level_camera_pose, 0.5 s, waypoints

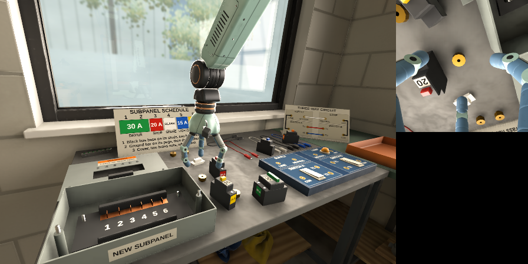R 24 249 514, -1 100 0, -88 0 47, 86, tips 0 -56 147, 43 24 147, -41 24 147. Base. Camera 330, 1 30 95, 100 -5 0
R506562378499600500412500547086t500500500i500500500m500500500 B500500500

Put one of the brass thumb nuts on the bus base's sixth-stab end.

R507565380500600500412500547045t500519500i480489500m519489500
